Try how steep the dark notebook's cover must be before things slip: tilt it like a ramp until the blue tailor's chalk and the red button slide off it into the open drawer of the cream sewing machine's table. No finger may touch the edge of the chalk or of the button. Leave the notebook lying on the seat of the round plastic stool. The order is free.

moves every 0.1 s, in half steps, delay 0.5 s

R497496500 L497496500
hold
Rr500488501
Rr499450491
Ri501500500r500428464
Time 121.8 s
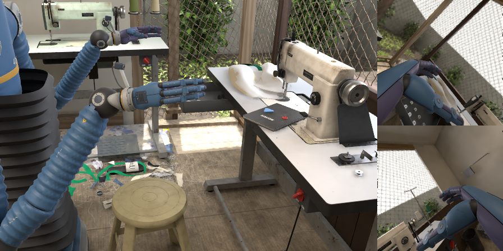C525 R505585495589500545542464417116t515473639i523611642m506611642r489611637e377684446 L463587674593494464464503407116t515527639i523389642m506389642r489389637e328687670

Rr502438437
Rr502471445
hold
Rr501500491
hold
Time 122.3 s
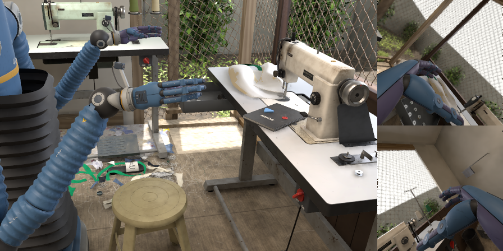C525 R505584494589500545542464417116t515473639i523611642m506611642r489560626e377683446 L463587674593494464464503407116t515527639i523389642m506389642r489389637e328687670

R503500503497500500500
R507502507496498501500
R512506516490496501500t500502501i500499500m500499500
R520510525486492502500t500507503i500496501m500496501r500500498
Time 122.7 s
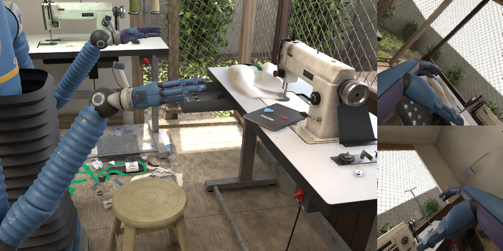C525 R505584494589500545542464417116t515473639i524611642m506611642r491531571e377683446 L463587674593494464464503407116t515527639i523389642m506389642r489389637e328687670

R531518536479490504500t500501501i500499500m500498500r500501500e527472458
R540522545474488505500t500502501i500499500r500500501e537464449
R544524549470488506500t500511504i499493501m500493500r500500499e544456448
R547526552469486505500t500502501i500499500m500499500r500499500e550452448
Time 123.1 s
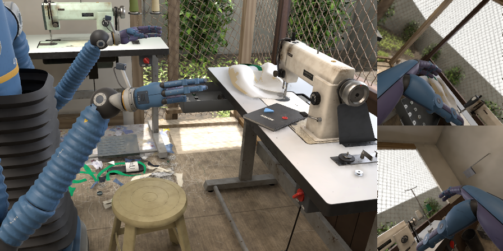C525 R507586497588503547544459420116t515474639i524610642m506610642r491531570e379683444 L463587674593494464464503407116t515527639i523389642m506389642r489389637e328687670

R548526554469486505500t500502501i500498500m500497500e554448449
R548528554467486506500t500498499i500499499m500497500r500500501e561446454
R546524555467486506500t500502499e565442458
R546526555467484506500t500503500i500497500m500495500
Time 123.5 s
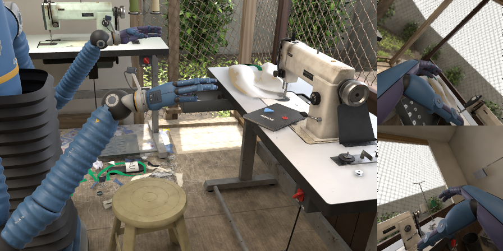C525 R516592507584516552551447433108t515482642i523605643m506605642r491531570e386676435 L463587674593494464464503407116t515527639i523389642m506389642r489389637e328687670

R546524555467484506500t500504500i500496500m500495500
R546526555469486508500t500503500i500496500
R548526557469486508500t500504501i500496500m500495500
R548524557467486506500t500502502i500496500e572440492 L499498501
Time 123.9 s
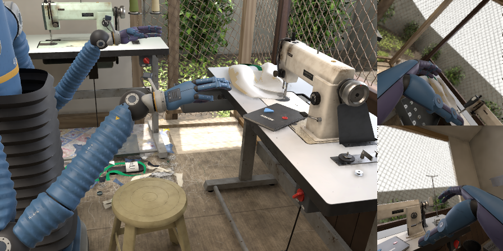C525 R526599518579530554559436450106t515482642i524603642m506602642r491531570e399665425 L463587674593494464464503407116t515527639i523389642m506389642r489389637e328687670

R546524558469486505500t500503501i500496500m500496500e572440498
R546524558469486505500t500501501i500496500m500497500e572442506
R546526558467484506500i500496500m500497500e572446515
R546524558469484508500t500503499i500496500e573446522
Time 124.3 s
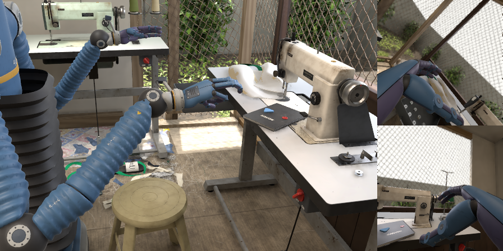C525 R537607531570548552567430475095t515487642i523598642m506596642r491531570e413653422 L463587674593494464464503407116t515527639i523389642m506389642r489389637e328687670

R548524559469486508500t500509503m500496500r500500499e571448529
R548524559467486506500t500518504i500493500m500492499r500500496e571450535
R546524558469486505500t499496500i500499500m501500500r500500501e568450540
R545526559470486506500r500500502
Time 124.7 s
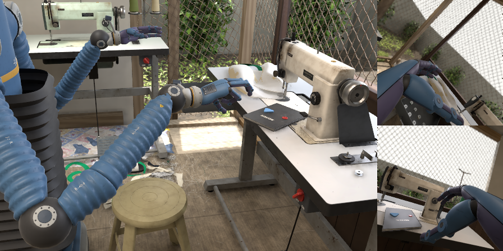C525 R547615543563562546571429499090t515488643i523593642m506592642r491531570e428641423 L464587674593494464464503407116t515527639i523389642m506389642r489389637e327687670

R541518555473488506500t500492495m500505500
R534518545477490505500
R523512533483492502500
R514506520489494502500t500502499
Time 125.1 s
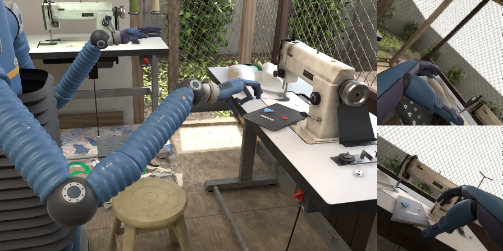C525 R557621553557573537573434519073t515499646i523588642m506586642r491531568e443630430 L464588674593494464464503407116t515527639i523389642m506389642r489389637e328687670

R507500510
R501496504497500500500
hold
hold
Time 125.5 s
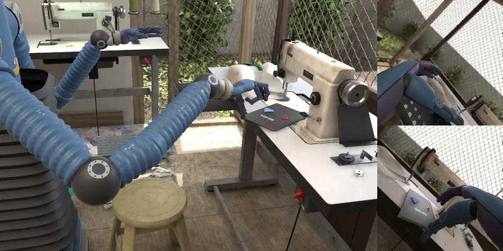C525 R564627563551581528573442536085t515491641i523590642m506591642r491531571e453623438 L464588674593494464464503407116t515527639i523389642m506389642r489389637e327687670

hold
hold
hold
R497494500
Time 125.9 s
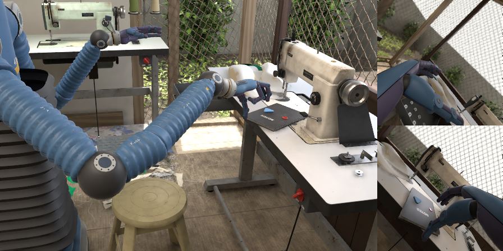C525 R565627564551582526573443538084t515492641i523590642m506591642r491531571e455622440 L463587674593494464464503407116t515527639i523389642m506389642r489389637e327687670

hold
R497494500
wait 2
R503510500504498493500
R508528503507498487500t500501500m500499500
R515548508511500479500
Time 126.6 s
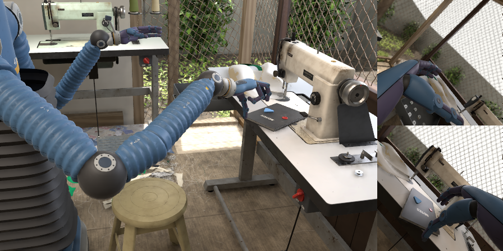C525 R565627564551582526573443538084t515492641i523590642m506591642r491531571e455622439 L464587674593494464464503407116t515527639i523389642m506389642r489389637e327687670

R520556509514502474500e459592533
R518562508514500474500
R517558506512500475500
R513550505509500483500t500499500
R506542503
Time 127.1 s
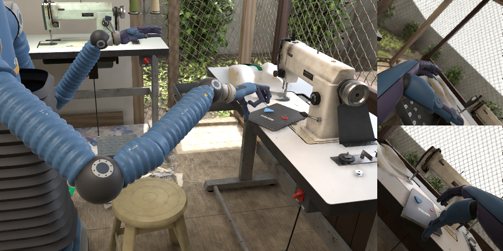C525 R568634565559574531566433535083t515493641i523590642m506591642r491531571e451630441 L463588674593494464464503407116t515527639i523389642m506389642r489389637e327687670

R503532500502502496500
R500532500
R500528500
R501524501i501500500m500500501
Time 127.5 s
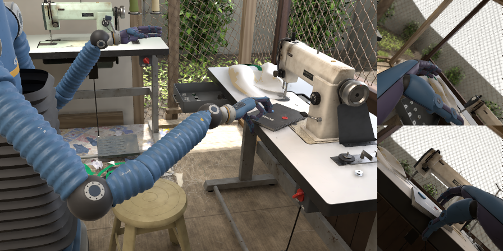C525 R572644566568563536556423530082t515493641i523590642m506590642r491531571e442648449 L464588674593494464464503407116t515527639i523389642m506389642r489389637e328687671

R497522500t500506501i500495500m500495500r500500499
R492518497t500507502r500501497
R483514491498500504500m500490500
R474514486499500501500r500501497e487502477 L499496499
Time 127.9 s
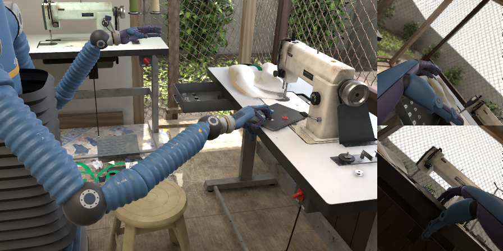C525 R572650566570561537554421528088t515492641i524595642m506595641r491531571e438654453 L463587674593493464464503407116t515527639i523389642m506389642r489389637e327687670

R465512483r500500498e478506474
R462512480499500501500e475508474
R465512481e474510475
R467512482500500503500e475510479
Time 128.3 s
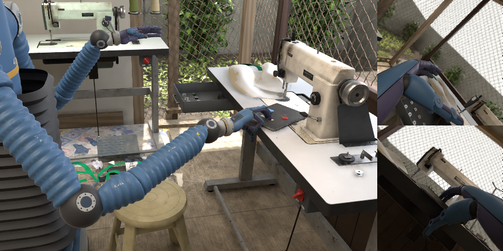C525 R570651566571560537553420528086t515499645i524600641m506601642r491532568e435657453 L464588674593494464464503407116t515527639i523389642m506389642r489389637e327687670

R474512486500500503500e481506482
R483510491499500501500
R492502494500500500500
R497490497502500496500
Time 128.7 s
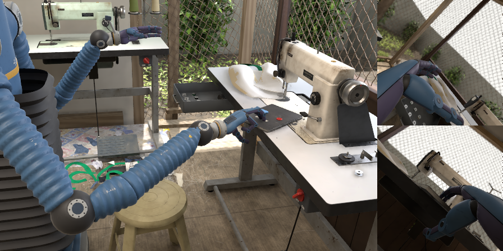C525 R563651562572559537552419528087t515499643i524601641m506601642r491532566e430659448 L463588674593494464464503407116t515527639i523389642m506389642r489389637e327687670

R500474500505500490500
R503464503507500487500
R501466501512496481500
R499480499515494475500t500503499i500498500m500499500r500500499
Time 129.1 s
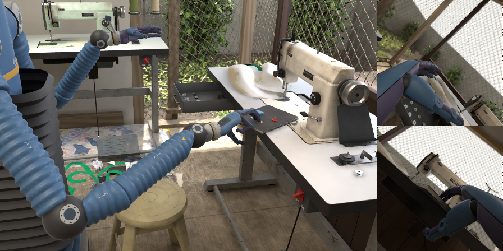C525 R560651560573557538551418527084t515499643i524598642m506598642r491532566e426661447 L463588674593494464464503407116t515527639i523389642m506389642r489389637e327687670

R496496496516494474500t500494496r500499504
R496500496516494471500t500496498i500495500m500495500
R496506496518494469500t500499499i500493500m500492500
R496508496519492468500t500507501i500490500m500490500
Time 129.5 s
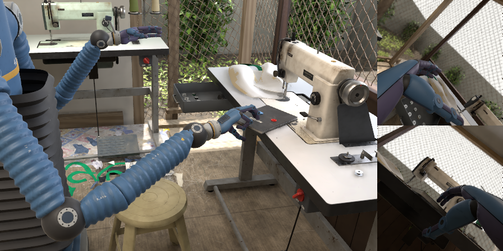C525 R561645561577548542542412523078t515496645i523590642m506589642r491532566e422667453 L463587674593494464464503407116t515527639i523389642m506389642r489389637e328687670

R499506496519492468500t500510501i500490500m500489500e460530650
R500504497519494471500t500511501i500489500m500490500
R503502500521494472500t500511501i500495500m500495500
R504502502522494471500t500504500i500495500m500496500
